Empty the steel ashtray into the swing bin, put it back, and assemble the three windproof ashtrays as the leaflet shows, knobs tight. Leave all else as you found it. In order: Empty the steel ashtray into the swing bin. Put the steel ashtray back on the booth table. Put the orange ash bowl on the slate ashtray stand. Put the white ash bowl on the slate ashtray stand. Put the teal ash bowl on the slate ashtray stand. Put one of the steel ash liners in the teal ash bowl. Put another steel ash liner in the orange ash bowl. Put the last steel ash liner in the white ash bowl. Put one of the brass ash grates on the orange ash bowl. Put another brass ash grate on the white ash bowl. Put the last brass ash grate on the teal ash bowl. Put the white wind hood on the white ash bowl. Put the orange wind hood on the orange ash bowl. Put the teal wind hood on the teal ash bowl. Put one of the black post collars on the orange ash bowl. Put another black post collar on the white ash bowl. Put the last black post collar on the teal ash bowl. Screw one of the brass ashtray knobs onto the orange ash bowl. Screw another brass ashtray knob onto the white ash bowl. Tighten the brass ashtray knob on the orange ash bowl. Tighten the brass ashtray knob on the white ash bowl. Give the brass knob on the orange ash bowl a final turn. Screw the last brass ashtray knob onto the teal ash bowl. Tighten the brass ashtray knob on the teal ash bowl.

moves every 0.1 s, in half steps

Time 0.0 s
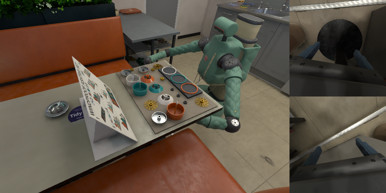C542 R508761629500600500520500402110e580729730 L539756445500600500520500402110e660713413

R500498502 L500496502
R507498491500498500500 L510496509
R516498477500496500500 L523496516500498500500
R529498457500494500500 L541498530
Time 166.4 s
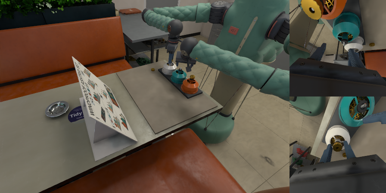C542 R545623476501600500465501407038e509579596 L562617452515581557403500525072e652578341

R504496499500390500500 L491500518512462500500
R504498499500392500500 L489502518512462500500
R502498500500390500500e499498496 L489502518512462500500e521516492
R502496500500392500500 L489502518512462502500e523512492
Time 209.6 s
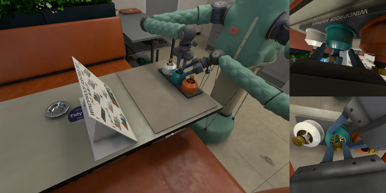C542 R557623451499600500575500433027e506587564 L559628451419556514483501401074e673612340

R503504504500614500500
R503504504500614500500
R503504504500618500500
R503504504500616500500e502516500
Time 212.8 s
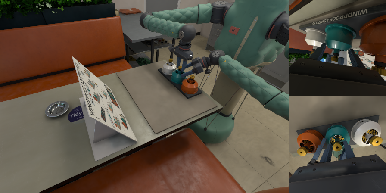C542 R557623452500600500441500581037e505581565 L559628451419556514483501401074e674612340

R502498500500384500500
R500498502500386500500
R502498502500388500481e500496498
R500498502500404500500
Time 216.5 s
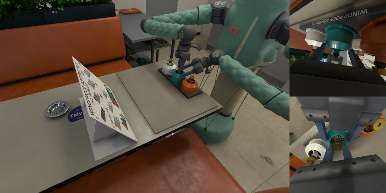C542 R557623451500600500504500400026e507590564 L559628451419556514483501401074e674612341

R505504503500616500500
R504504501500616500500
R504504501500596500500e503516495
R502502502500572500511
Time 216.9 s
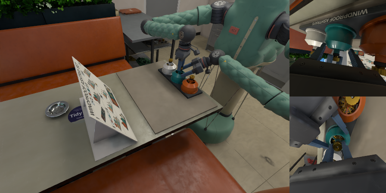C542 R557623451500600500436500423026e507592564 L559629451419556514483501401074e674612340

R502502502500518500500
R502498502500464500500
R502494502500422500500
R502494500500398500500e497486496
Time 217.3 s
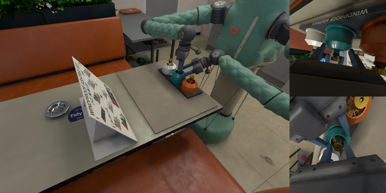C542 R557623452500600500463500407037e507592564 L559628451419556514483501401074e674612340

R502496500500388500500
R500496500500388500500
R502498502500386500500
R502498502500386500500e500492498
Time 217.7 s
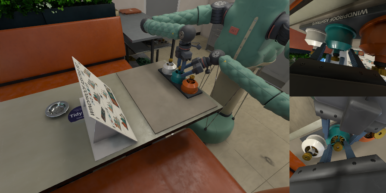C542 R557623452500600500541500409037e507589564 L559628451419556514483501401074e674612340

R502498502500386500500
R500498500500386500500
R500498502502384500500e498490498
R500498502502384500500
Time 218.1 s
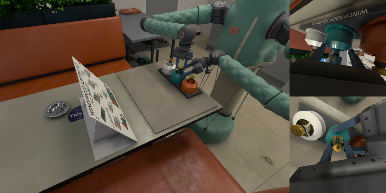C542 R557623452500600500591500458037e506587565 L559628451419556514483501401074e674612340

R502498502500386500500
R502498500500386500500
R502496500500384500500e498490498
R502498500500386500500
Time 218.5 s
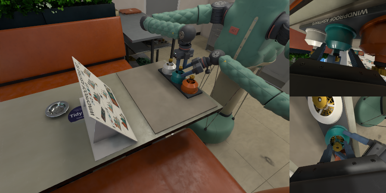C542 R557623451500600500588500547037e506585564 L559628451419556514483501401074e674612340

R500498502500388500500
R500498502500388500500
R500498502500384500500e498492502
R502498502500384500500
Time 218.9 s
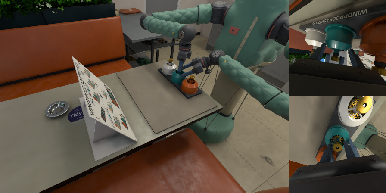C542 R557623452500600500526500596037e506583565 L559628451419556514483501401074e674612340

R502498500500386500500
R502498500500388500500
R500498500500388500500
R500498502500386500500e498492502
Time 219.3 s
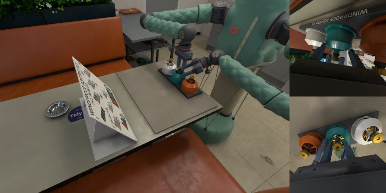C542 R557623451500600500449500586037e505582565 L559628451419556514483501401074e674612340

R502498502500388500500
R502496502500386500500
R502498502500386500500
R500498502500390500481
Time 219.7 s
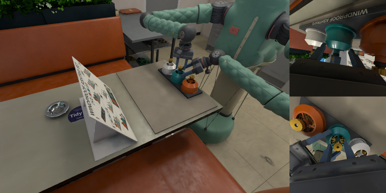C542 R557623452500600500402500522037e505580565 L559628451419556514483501401074e674612340

R500498502500406500500e501494496
R500498500500426500500
R502498502500456500500
R502498502500484500500
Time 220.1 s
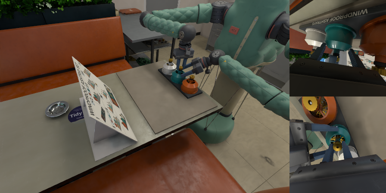C542 R557623452500600500403499477027e505579565 L559628451419556514483501401074e674612341

hold
hold
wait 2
R502500502500526500500
R502502502500556500500
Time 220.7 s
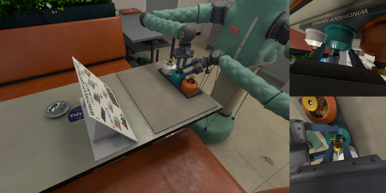C542 R557623452500600500401500483027e505579565 L559628451419556514483501401074e674612341

R502502500500586500500
R502502500500606500500e500510498
R502504500500614500500
R502504502500614500500
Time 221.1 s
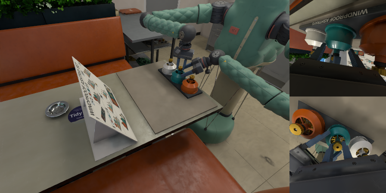C542 R557623452500600500413500549027e505580565 L559628451419556514483501401074e674612340

R500504502500614500500
R500504502500616500500e502510498
R500504502500614500500
R500504502500614500500
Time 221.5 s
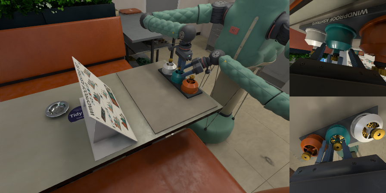C542 R557623451500600500475500597027e505582565 L559628451419556514483501401074e674612341

R500504502500616500500
R500504502500618500500
R500504502500614500500e502510498
R500504502500616500500
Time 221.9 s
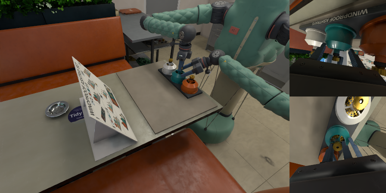C542 R557623451500600500554500584027e506584565 L559629451419556514483501401074e674612341

R501504504500616500500
R501504504500614500500
R501504504500616500500
R501504504502614500500e502512498
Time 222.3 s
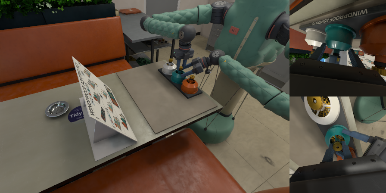C542 R557623451500600500598500519027e506586565 L559629451419556514483501401074e674612341

R503504504500616500500
R502504502500614500500
R502504502500616500500
R502504502502618500500e503516493
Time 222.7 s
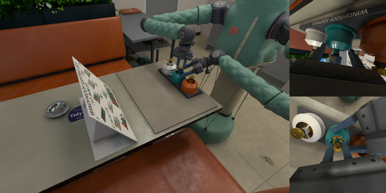C542 R557623451500600500582500442026e506588564 L559629451419556514483501401074e674612340

R502502502500618500490
R502502502500616500500
R502502502500618500500e503514495
R502502502500616500500
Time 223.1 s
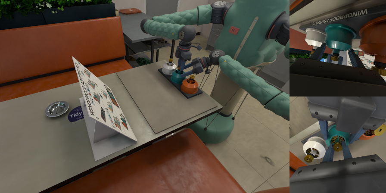C542 R557623451500600500514500401026e507590564 L559629451419556515483501401074e674612340

R502502502500618500500
R502502502500612500500
R502502502500600500500
R502502502500580500511e502510498
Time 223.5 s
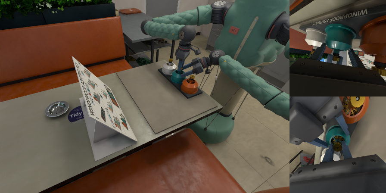C542 R557623451500600500442500418026e507593564 L559629451419556515483501401074e674612340

R502502502500550500500
hold
hold
R500496502 L498510498498498498513
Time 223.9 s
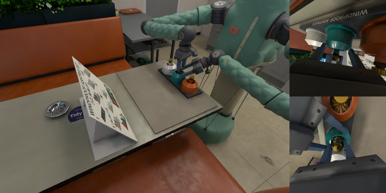C542 R557623451500600500426500432037e507593564 L559629451419556515483501401073e674612340

R500482502 L498502498
R501464504500500500520e494468499 L498490498
R497442509e489440506 L504472499498500498500
R495426517e488414514 L514458500
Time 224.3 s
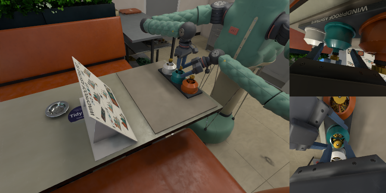C542 R557619452500600500426500433038e506587564 L558628450419557514484501401086e673611340

R489416532e492422528 L519448495
R481414544e497436541 L522436486
R476428549e498436559 L522426474
R474448549e502444559 L520420462
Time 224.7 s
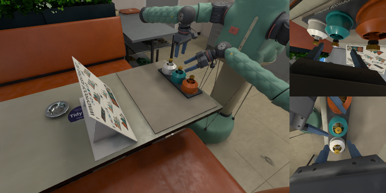C542 R553601460500600500426500433057e505570573 L563615447419557514484500401086e675602337

R479466542e504466548 L518428461
R483478533 L514442461
R491486520 L511456468
L508470474
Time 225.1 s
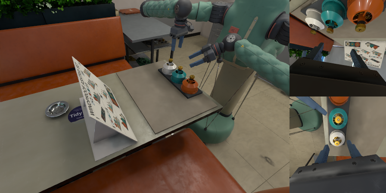C542 R549596467500600500426500433057e506565582 L565602439419557514483500401086e683592332

L504482485
hold
hold
hold
hold
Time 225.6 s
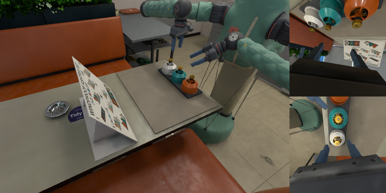C542 R549596467500600500426500433057e506565582 L565600437419557514483500401086e684590332

L502496502
hold
hold
hold
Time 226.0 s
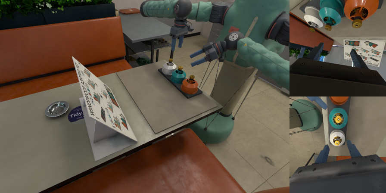C542 R549596467500600500426500433057e506565582 L566600437419557514483500401086e684590332

hold
hold
hold
hold
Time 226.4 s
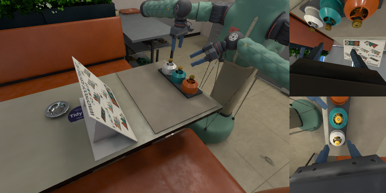C542 R549596467500600500426500433057e506565582 L565600437419557514483500401086e684590332

hold
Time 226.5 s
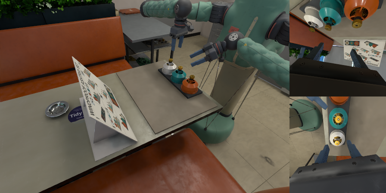C542 R549596467500600500426500433057e506565582 L565600437419557514483500401086e684590332

hold
hold
hold
L502498502
done
